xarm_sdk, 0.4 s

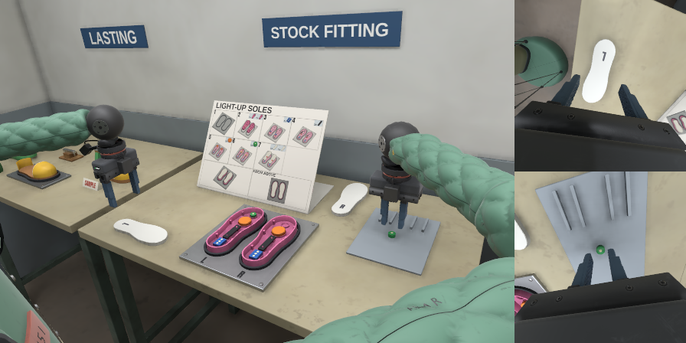R 895 24 51, 0 0 -100, 33 -94 0, 29. L 417 538 114, 0 0 -100, 92 38 0, 71. Base. Camera 191 -419 574, 52 74 -42, 79 -60 -8
right.set_servo_cartesian([895.2, 24.3, 50.8, 180.0, 0.1, 19.4])
right.set_gripper_position(221)
left.set_servo_cartesian([416.8, 538.1, 113.8, -180.0, 0.0, 112.6])
left.set_gripper_position(550)
base.move(0.0, 0.0, 0.0)

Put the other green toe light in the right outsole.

right.set_servo_cartesian([895.0, 24.2, 39.5, 180.0, 0.1, 19.3])
left.set_servo_cartesian([417.0, 537.8, 113.9, -179.9, 0.0, 112.6])
